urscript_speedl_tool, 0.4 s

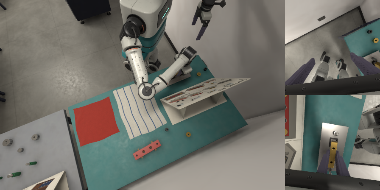R 228 851 484, -1 99 12, -40 -12 91, 20. L 357 740 756, 0 100 0, 9 0 -100, 128. Base. Camera 1758, -2 94 35, 100 2 0

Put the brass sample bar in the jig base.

speedl(in_tool([0.002, 0.000, 0.009, 0.00, 0.00, 0.00]), a=5) # right
rq_move(255) # right
speedl(in_tool([0.000, 0.000, 0.000, 0.00, 0.00, 0.00]), a=5) # left
rq_move(0) # left
set_base([0.000, 0.000, 0.000])
